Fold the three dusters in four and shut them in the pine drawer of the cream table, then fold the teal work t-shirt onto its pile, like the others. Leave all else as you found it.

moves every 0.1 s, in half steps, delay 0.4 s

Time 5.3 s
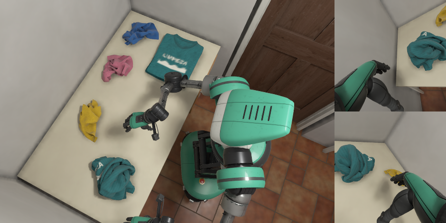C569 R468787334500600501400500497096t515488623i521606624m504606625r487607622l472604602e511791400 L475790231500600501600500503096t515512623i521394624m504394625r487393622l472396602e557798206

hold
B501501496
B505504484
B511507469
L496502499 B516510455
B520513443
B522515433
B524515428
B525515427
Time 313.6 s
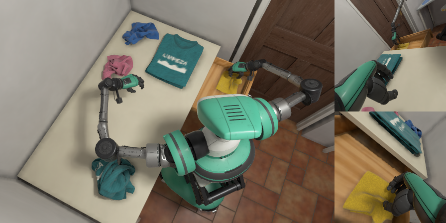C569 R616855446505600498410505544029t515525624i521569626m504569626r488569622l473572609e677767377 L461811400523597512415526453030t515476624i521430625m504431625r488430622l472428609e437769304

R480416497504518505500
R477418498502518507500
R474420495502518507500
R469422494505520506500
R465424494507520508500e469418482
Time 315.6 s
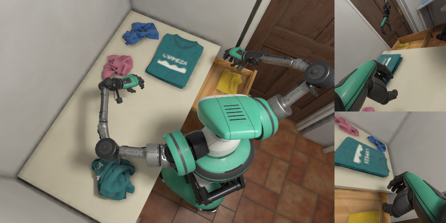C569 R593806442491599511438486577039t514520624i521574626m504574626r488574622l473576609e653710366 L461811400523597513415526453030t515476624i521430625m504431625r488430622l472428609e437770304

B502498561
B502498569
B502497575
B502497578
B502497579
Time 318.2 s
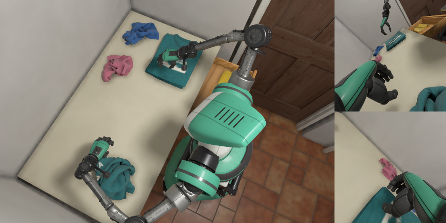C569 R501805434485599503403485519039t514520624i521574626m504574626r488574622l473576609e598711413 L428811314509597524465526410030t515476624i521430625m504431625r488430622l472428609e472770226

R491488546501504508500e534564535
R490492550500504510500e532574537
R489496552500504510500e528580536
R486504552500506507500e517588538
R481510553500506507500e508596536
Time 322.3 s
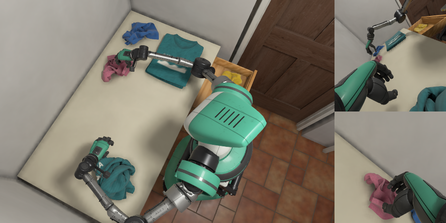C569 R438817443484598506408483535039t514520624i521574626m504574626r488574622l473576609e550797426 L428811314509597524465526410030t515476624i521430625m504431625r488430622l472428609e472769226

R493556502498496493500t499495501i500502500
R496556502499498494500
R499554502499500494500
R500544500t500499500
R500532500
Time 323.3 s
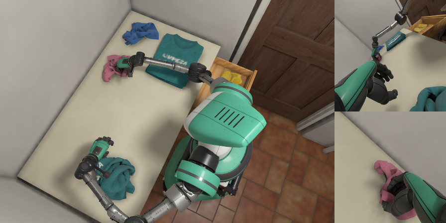C569 R435841444493600502405493531034t515522624i521571625m504571625r488571622l473575609e545801421 L428811314509597524465526410030t515476624i521430625m504431625r488430622l472428609e472769226

Rt500505500i500496500m500496500r500494500l500496500
Rt500505500i500496500m500496500r500494500
Rt500505500i500496500m500496500r500494500l500496500
Rt500504500i500496500m500496500r500494500l500495500
Rt500504500i500496500m500496500r500494500l500495500
Rt500504500i500496500m500496500r500494500l500495500
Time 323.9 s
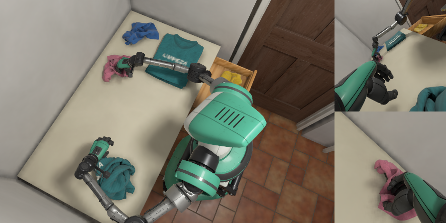C569 R435842444493600502405493531029t515525624i521569625m504569625r488568622l473573609e545801421 L428811314509597524465526410030t515476624i521430625m504431625r488430622l472428609e472769226

Rt500504500i500496500m500496500r500494500l500495500
Rt500504500i500495500m500495500r500494500l499495500
Rt500504500i500495500m500495500r500494499l499495500
Rt500505500i500495500m500495500r500494499l500494500
Rt500505500i500495500m500495500r500494500l500494500
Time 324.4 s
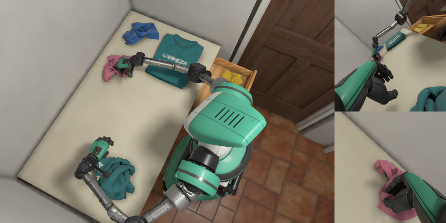C569 R435842444493600502405493531015t515532624i521562625m504562625r488557622l473564609e545801421 L428811314509597524465526410030t515476624i521430625m504431625r488430622l472428609e472769226

Rt500505500i500495500m500495500l500494500
Rt500505500i500494500m500495500l500494500
Rt500507500i500494499m500495500l500494500
Rt500508499i500493498m500494499
Rt501513496i499492498m500496498
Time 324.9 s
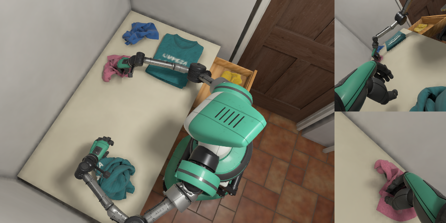C569 R435842444493600502405493531002t515538625i521555626m504555625r487549622l472556610e545801421 L428811314509597524465526410030t515476624i521430625m504431625r488430622l472428609e472769226

Rt502528488i498484494m501492495
Rt505540479i497477489m501488493
Rt505544477i496477489m501487493
hold
hold
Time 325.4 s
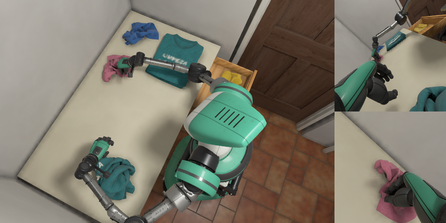C569 R435841444493600502405493531000t515538626i522552626m503552627r487547622l472549610e545801421 L428811314509597524465526410030t515476624i521430625m504431625r488430622l472428609e472769226

Ri497476488
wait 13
R501488498
R503476500500498503500
R504460498502496507500
R505450496503496510500
R504446495503496510500
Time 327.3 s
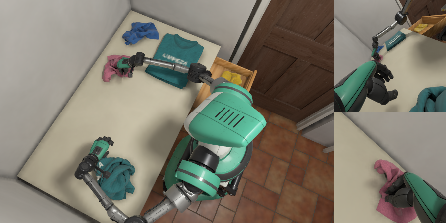C569 R435841444493600502405493531000t515539626i521552626m501552626r487547622l472549610e545801421 L428811314509597524465526410030t515476624i521430625m504431625r488430622l472428609e472769226

R504448495501494508500
R505448494501494508500
R505448496501496508500
R504456498502496507500e510488513
R502468497
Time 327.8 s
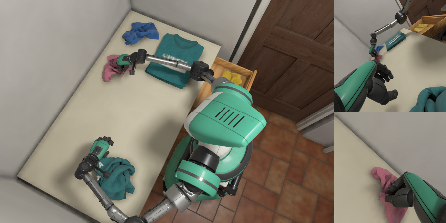C569 R436830443486599504405486527000t515539626i521552626m501552626r487547622l472549610e548801423 L428811314509597524465526410030t515476624i521430625m504431625r488430622l472428609e472769226

R501484498500498503500
hold
hold
hold
hold
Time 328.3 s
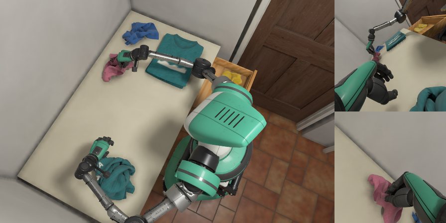C569 R436819442481598505405480524000t515539626i521552626m501552626r487547622l472549610e550798426 L428811314509597524465526410030t515476624i521430625m504431625r488430622l472428609e472770226

hold
R501480498500498503500 L502494501499494494500t500501500i500499500m500499500r500499500l500499500
R501458496501496506500 L502486504496488489500t500505500i500495500m500495500r500495500l500495500
R501436496503496510500 L502478507495482484500
R500422493503494512500 L503476510493478480500
R503414490502492514500 L503474512492476477500
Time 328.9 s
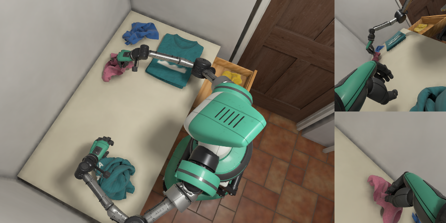C569 R436819442480598505405480523000t515539626i521552626m501552626r487547622l472549610e551798426 L428811314509597524465526410030t515476624i521430625m504431625r488430622l472428609e472770226

R502414487502492514500 L503474512491476476500
R501418486502492511500 L504474511492474474500
R499420484502492511500 L504476511494474475500
R500420483502490514500 L504476511492476477500
R503420482502492514500 L504478511492476477500
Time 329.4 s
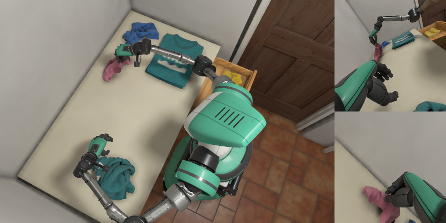C569 R436800440470595505406469518000t515539626i521552626m501552626r487547622l472549610e551795428 L429805317523595522488525404040t515481624i521426625m504426625r488425622l472423609e471768226

R503422482502492514500 L506478512498474476500
R502424477500492513500e494478505 L506480512505472476500
R505424474500494513500e494476505 L507480510508472476500
R508424469500494513500 L507482510509472474500
R509424464500494513500 L507482510511472476500
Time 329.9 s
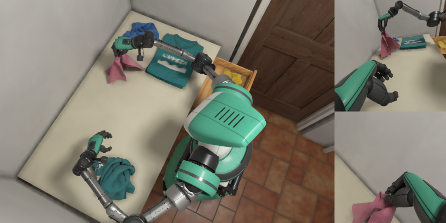C569 R436779436458591505410458510000t515539626i521552626m501552626r488547622l472549610e550790430 L430798320539589523515518403040t515481624i521425625m504426625r488425622l472423609e471767227

R510426463499494512500 L509484512511472476500
R512428461499494512500 L510484510509472474500
R513430460502492511500 L512484511509474474500
R514434461502492511500 L510484513508474476500
R514438461500494513500 L512486514508472476500
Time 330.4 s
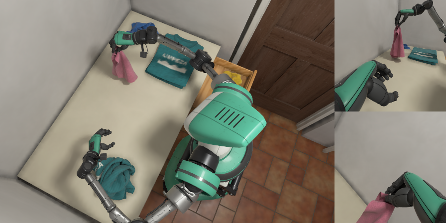C569 R437759428448585502415448505000t515539626i521552626m501552626r488547622l472549610e548785430 L432793324550576541543519412040t515481624i521425625m504426625r488425622l472423609e474767222

R516444462500494513500 L512488514511472476500
R515450464499494512500 L513490512511472476500
R515456466498494509500 L515490514513470480500
R515460466501494506500 L516490515515468486500
R517460468501492506500 L518492516516466489500
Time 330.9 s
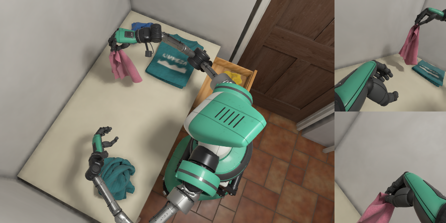C569 R440741417439579499421439499000t515539626i521552626m501552626r488547622l472549610e545780430 L435788328553560560567512427040t515481624i521425625m504426625r488425622l472423609e479767217

R516464469499494504500 L518494516514468491500
R514472475500496503500 L515494514513474492500
R510480480499496502500 L510496510510480493500
R509482484499496502500 L508496509508482493500
R508482486500496503500 L508496509506484495500
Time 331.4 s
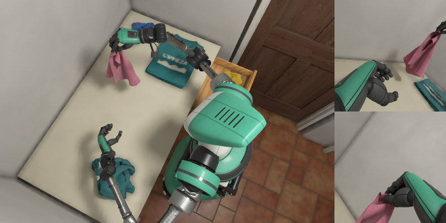C569 R444729408434575496425434495000t515539626i521552626m501552626r488547622l472549610e543777429 L439786332541543580587509451040t515481624i521425625m504426625r488425622l472423609e485767211

R508486486 L507496508506486495500
R508490489499498502500 L505496506508486496500
R507490490499498502500 L505498506505488496500
R506490489 L507498508505488496500
R506490489500498503500 L507496508505488496500
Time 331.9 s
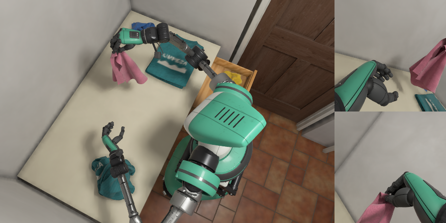C569 R447724403433573493427432492000t515539626i521552626m501552626r488547622l472549610e541775429 L441784335528534590594507467040t515481624i521425625m504426625r488425622l472423609e488767209

R507490488 L507496508507488498500
R512488484500496503500 L510496510511482496500
R517484478500494503500 L515494516514474491500
R517484478 L517490518516474492500
R514488481499496502500 L515492514512478494500
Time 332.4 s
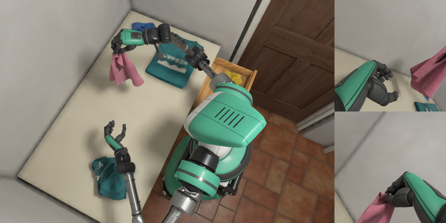C569 R448722401432573492428431492000t515539626i521552626m501552626r488547622l472549610e541774428 L442784337521529593597505476040t515481624i521425625m504426625r488425622l472423609e488767209

R508494486 L510496507508486496500
L505498504
hold
hold
L500500500
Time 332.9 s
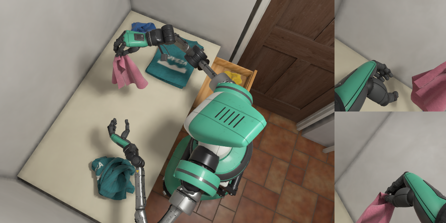C569 R452719395430571489430430489000t515539626i521552626m501552626r488547622l472549610e540773428 L446783341503518598600500497040t515481624i521425625m504426625r488425622l472423609e486770211

hold
hold
hold
hold
hold
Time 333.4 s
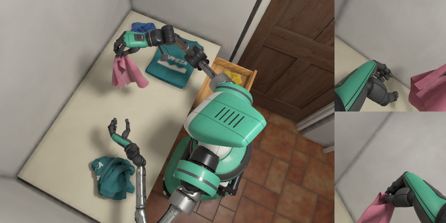C569 R452718395431571489430430489000t515539626i521552626m501552626r488547622l472549610e540773428 L446782341502518598600500498040t515481624i521425625m504426625r488425622l472423609e485770212

hold
hold
hold
hold
hold
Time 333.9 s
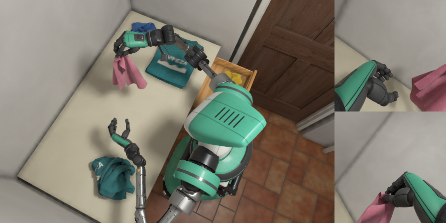C569 R452718395431571489430430489000t515539626i521552626m501552626r488547622l472549610e540773428 L446782341502518598600500498040t515481624i521425625m504426625r488425622l472423609e485770212

hold
hold
hold
hold
hold
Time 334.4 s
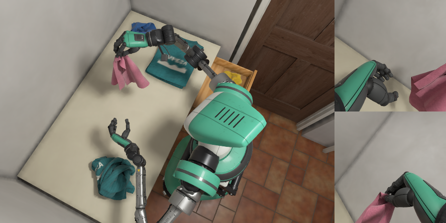C569 R452718395431571489430430489000t515539626i521552626m501552626r488547622l472549610e540773428 L446782341502518598600500498040t515481624i521425625m504426625r488425622l472423609e485770212

hold
hold
hold
hold
hold
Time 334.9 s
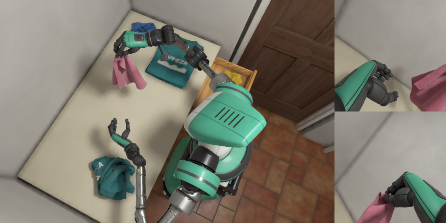C569 R452718395431571489430430489000t515539626i521552626m501552626r488547622l472549610e540773428 L446782341502518598600500498040t515481624i521425625m504426625r488425622l472423609e485770212

hold
hold
hold
hold
hold
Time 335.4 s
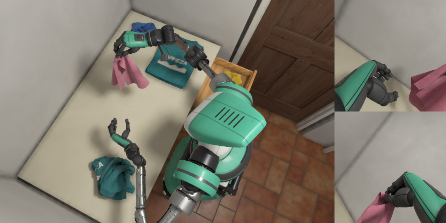C569 R452718395431571489430430489000t515539626i521552626m501552626r488547622l472549610e540773428 L446782341502518598600500498040t515481624i521425625m504426625r488425622l472423609e485770212

hold
hold
hold
hold
hold
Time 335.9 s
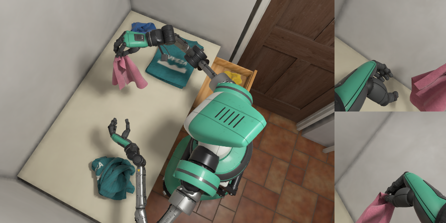C569 R452718395431571489430430489000t515539626i521552626m501552626r488547622l472549610e540773428 L446782341502518598600500498040t515481624i521425625m504426625r488425622l472423609e485770212

hold
hold
hold
hold
hold
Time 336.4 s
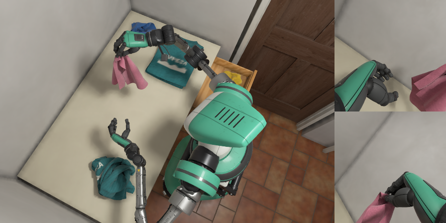C569 R452718395431571489430430489000t515539626i521552626m501552626r488547622l472549610e540773428 L446782341502518598600500498040t515481624i521425625m504426625r488425622l472423609e485770212

hold
hold
hold
hold
hold
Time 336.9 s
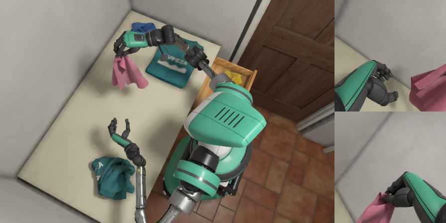C569 R452718395431571489430430489000t515539626i521552626m501552626r488547622l472549610e540773428 L446782341502518598600500498040t515481624i521425625m504426625r488425622l472423609e485770212

hold
hold
hold
hold
hold
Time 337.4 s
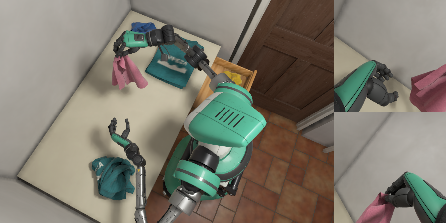C569 R452718395431571489430430489000t515539626i521552626m501552626r488547622l472549610e540773428 L446782341502518598600500498040t515481624i521425625m504426625r488425622l472423609e485770212

hold
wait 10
L493494512500504500500t500498500m500502500r500501500l500502500
L485490524501510498500t500496500m500501500r500502500
L477484540503516500500t501491499i500503500m500502499
L473482552503520500500t500499500i500500501m500501500
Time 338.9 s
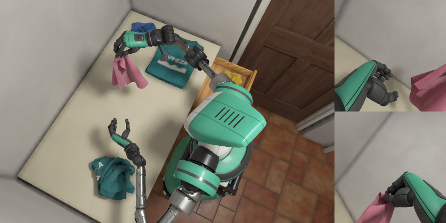C569 R452718395431571489430430489000t515539626i521552626m501552626r488547622l472549610e540773428 L446782341502518598600500498040t515481624i521425625m504426625r488425622l472423609e485770212

L474482558503524500500t500502500i500502500
L479484559503524500500i500501500e460512547
L484488558503522500500t500502500
L489492559500522500500
L491492563500520500500
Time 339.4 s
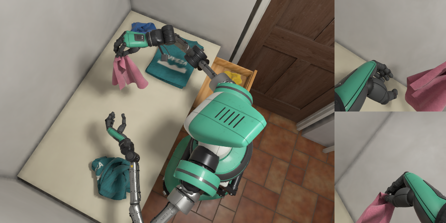C569 R452718395431571489430430489000t515539626i521552626m501552626r488547622l472549610e540773428 L442780348510516598599500489033t515475624i521427625m504428625r488427622l472425609e479772218

L494494565500520500500
L502498564500520500500
L509498562500516500500
L519500559500508500500
L525500554
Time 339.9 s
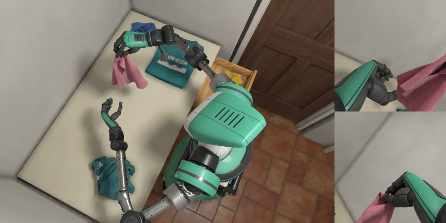C569 R452718395431571489430430489000t515539626i521552626m501552626r488547622l472549610e540773428 L438776363531514594595500468036t515478624i521428625m504428625r488427622l472425609e468770231

L523500542
L516500532
L510500517500500500500
L504500505
hold
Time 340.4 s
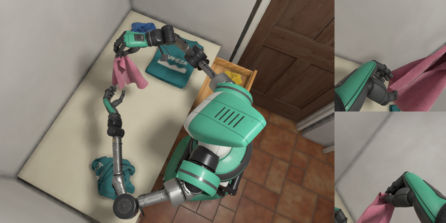C569 R452718395431571489430430489000t515539626i521552626m501552626r488547622l472549610e540773428 L441776380544513589590500456036t515479624i521428625m504428625r488427622l472425609e461768246

hold
hold
hold
hold
hold
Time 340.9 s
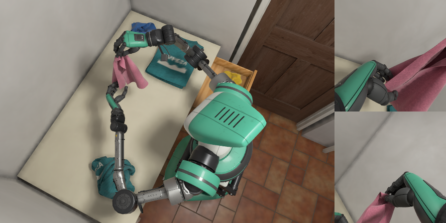C569 R452718395431571489430430489000t515539626i521552626m501552626r488547622l472549610e540773428 L444776386544513589590500456036t515479624i521428625m504428625r488427622l472425609e460770250

hold
hold
hold
Lt500495500i500505500m500505500r500505500l500506500
hold
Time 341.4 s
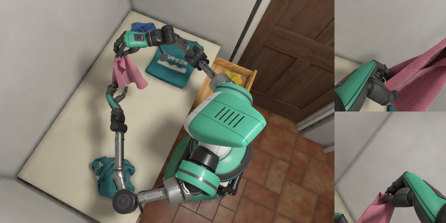C569 R452718395431571489430430489000t515539626i521552626m501552626r488547622l472549610e540773428 L444776386544513589590500456036t515479624i521428625m504428625r488427622l472425609e460770250

Li500505500m500505500r500505500l500506500
Lt500496500i500505500m500505500r500505500l500505500
Li500505500m500505500r500505500l500505500
Lt500496500i500505500m500505500r500505500l500505500
Lt500496500i500505500m500506500r500505500l500505500
Lt500496500i500505500m500506500r500506500l500505500
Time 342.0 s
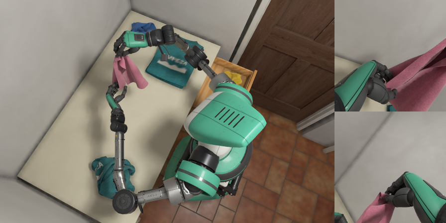C569 R452718395431571489430430489000t515539626i521552626m501552626r488547622l472549610e540773428 L444776386544513589590500456026t515474624i521433625m504433625r488432622l472431609e460770250

Lt500496500i500505500m500506500r500506500l501505500
Lt500496500i500506500m500506500r500506500l501505500
Lt500496500i500506500m500506500r500506500l500505500
Lt500496500i500506500r500505500l500505500
Lt500495500i500505499m500504499r500505500l500505500
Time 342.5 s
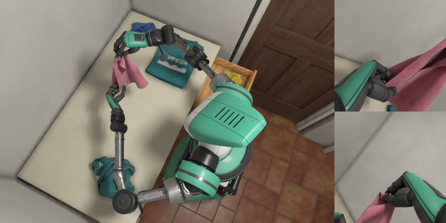C569 R452718395431571489430430489000t515539626i521552626m501552626r488547622l472549610e540773428 L444776386544513589590500456012t515468624i521441626m504442626r488440622l472439609e460770250

Lt500495500i500506498m500505499r500505500l500505500
Lt500494500m500504500l500504500
Lt500493500
Lt500489496i499506498m500503498
Lt502474489i498514495m501507496
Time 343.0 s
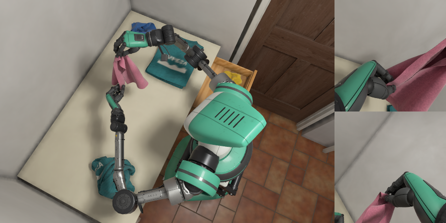C569 R452718395431571489430430489000t515539626i521552626m501552626r488547622l472549610e540773428 L444776386544513589590500456000t515463625i521449626m504450626r488449622l472447609e460770250

Lt505462480i497522490m501511494
Lt506460478i498523489m501512494
hold
Lm499512493
Lt505459478
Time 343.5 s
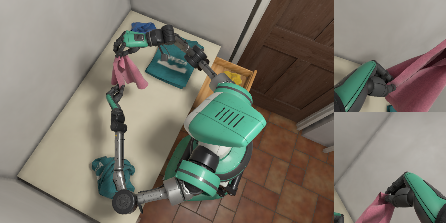C569 R452718395431571489430430489000t515539626i521552626m501552626r488547622l472549610e540773428 L444776386544513589590500456000t515461625i520449626m504452626r488453622l472451609e460770250

hold
hold
Li497522489
hold
hold
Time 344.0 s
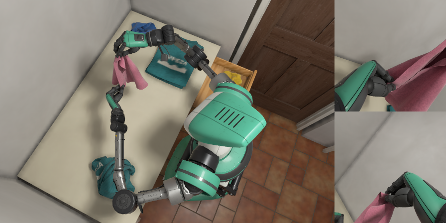C569 R452718395431571489430430489000t515539626i521552626m501552626r488547622l472549610e540773428 L444776386544513589590500456000t515461625i522451625m504455625r488453622l472451609e460770250

hold
hold
hold
hold
hold
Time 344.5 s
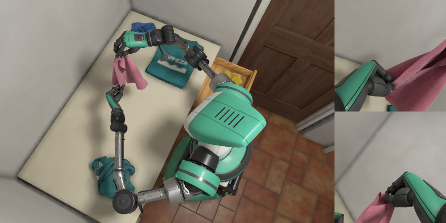C569 R452718395431571489430430489000t515539626i521552626m501552626r488547622l472549610e540773428 L444776386544513589590500456000t515460625i521450625m504455625r488453622l472451609e460770250

hold
hold
hold
hold
hold
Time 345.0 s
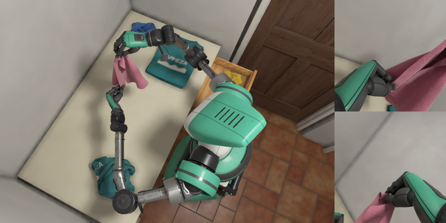C569 R452718395431571489430430489000t515539626i521552626m501552626r488547622l472549610e540773428 L444776386544513589590500456000t515460625i521450625m504455625r488453622l472451609e460770250

hold
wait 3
R510502510493500500500 L496494489495498506500
R519506522486502499500 L490486477489496514500
R528512533475502496500 L482476467486494522500
R534518538470502493500 L482468461482494527500
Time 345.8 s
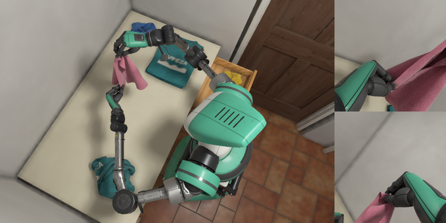C569 R452718395431571489430430489000t515539626i521552626m501552626r488547622l472549610e540773428 L444776386544513589590500456000t515460625i521450625m504455625r488453622l472451609e460770250

R534524541466502492500e520516507 L481464458480494530500e522402474
R531526538466502492500e539534514 L483460462479494532500
R528532533465504494500 L484456465479492532500
R527536530465504494500 L487452470479492532500
R524540528466502492500 L490446473479492532500
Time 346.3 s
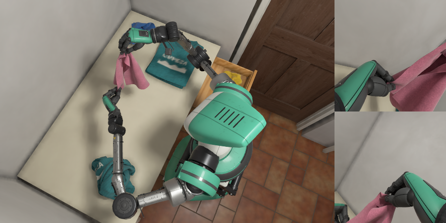C569 R456721400432570480428430500000t515539626i521552626m501552626r488547622l472549610e545778430 L441773381538525589591507459000t515460625i521450626m504455625r488453622l472451609e462758245

R521544526466502492500 L494442475479492532500
R518548519466502492500 L497440480480492530500e549422501
R515550514464502491500 L500440487480492530500e544436505
R508550506464504491500 L505440494479492532500e537450508
R504552501466504492500 L508438499479492532500e528464509
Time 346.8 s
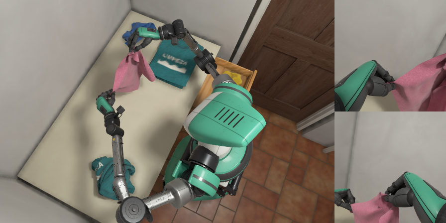C569 R465730409435564458424440525000t515539626i521552626m501552626r488547622l472549610e555789432 L436761370520552583588527462000t515459625i521450626m504455625r488453622l472451609e471734241

R502552497466502492500 L512438501480492530500e520474510
R502552497466502492500 L512438504482494531500e513482510
R502550497466502492500 L515440504482494531500e509484512
R499550494466502492500 L518442506480492530500e510484517
R494546488466504492500 L522444511480492530500e510480523
